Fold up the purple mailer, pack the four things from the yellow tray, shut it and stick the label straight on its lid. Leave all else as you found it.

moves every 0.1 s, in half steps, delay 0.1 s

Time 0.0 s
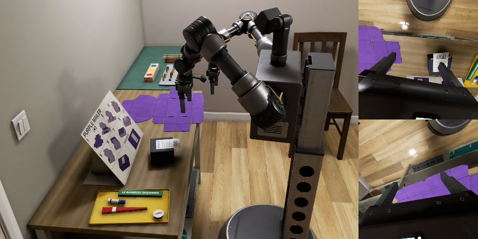C531 R546728714500600500473500404110e596639741 L505705621500600500474500404110e520599566

hold
R500494500 L500494500
R500480500e500482500 L500480500e500482500
R500464498e500464500 L500464500e500464500
R500450498e500454500 L500452498e502452498
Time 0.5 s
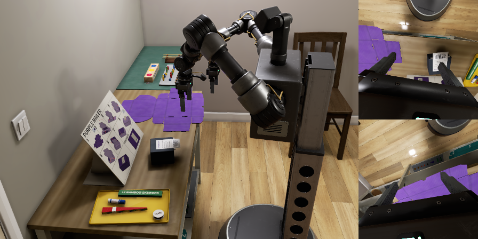C531 R546725714500600500473500404110e596638741 L504702621500600500474500404110e520598566

R502450500e502454500 L500450498e504454497
R500454500e502456500 L500452498e502456498
R500458500e500458500 L500458500e500458500
R500466500e498462500 L500466500e496462503
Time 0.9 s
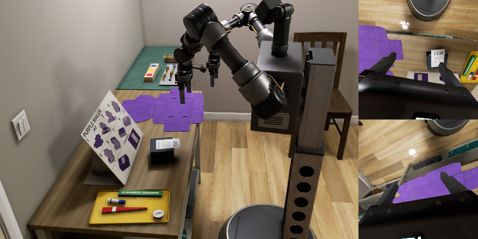C531 R546715714500600500473500404110e596628741 L504691620500600500474500404110e521588566

R500480500e496472501 L500480500e495474505
hold
hold
hold
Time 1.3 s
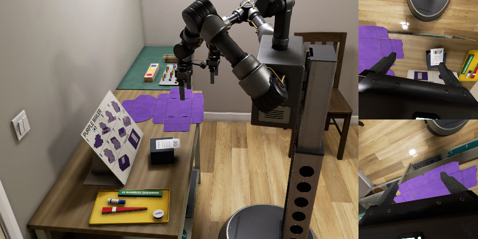C531 R546712714500600500473500404110e596622741 L504688620500600500474500404110e520583566

hold
hold
hold
B500500495
L500500500 B500500487
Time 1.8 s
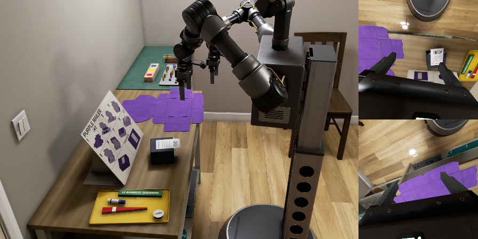C531 R546711714500600500473500404110e596622741 L504688621500600500474500404110e520583566

B500500478
B500500470
R504500501 B500500461
L502500502 B500500454
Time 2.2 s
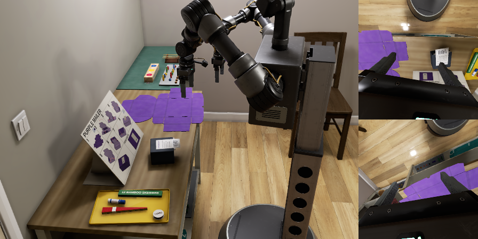C531 R556711719500600500466500406110e605622742 L507688628500600500466500406110e519583572

B500500447
B500500442
R502498500 B500500435
L502498500 B500500430
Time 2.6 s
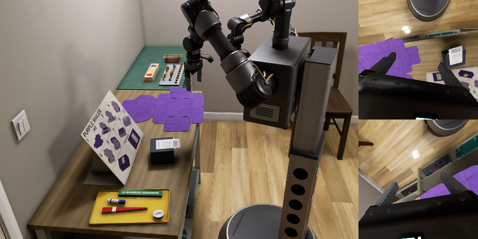C531 R579712726500600500451500413110e630622741 L516688646500600500451500413110e519583587

B500500426
B500500423
R502500500 B500500421
L500500500 B500500419
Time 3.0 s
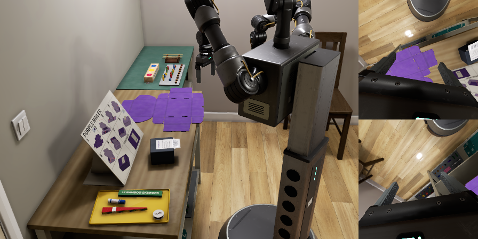C531 R613711730500600500432500426110e665622733 L533688666500600500433500426110e522583608

B500500418
B500500418
B500500420
B500500422
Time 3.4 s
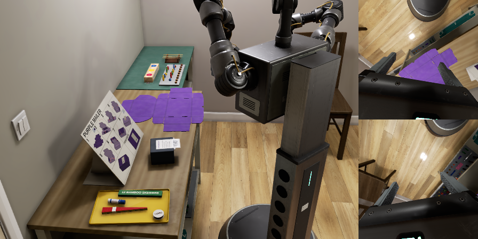C531 R649712726500600500416500445110e701622716 L556688683500600500416500445110e531583630

B500500424
B500500428
B500500435
R498498500 B500500440
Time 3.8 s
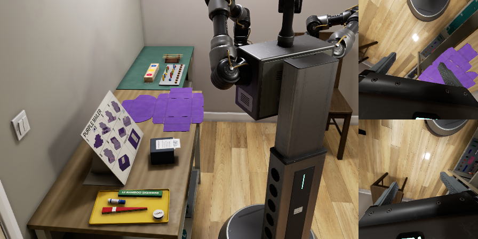C531 R680712714500600500406500466110e729622692 L580688693500600500406500465110e544583647

B500500445
B500500452
B500500459
R498500500 L498500498 B500500468
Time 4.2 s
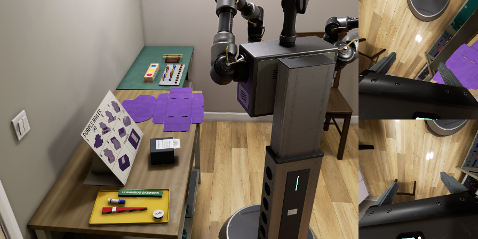C531 R700711701500600500402500481110e746622670 L598688697500600500402500481110e555583658

L496500501 B500500476
B500500483
R496498503 L496500501
B504500498
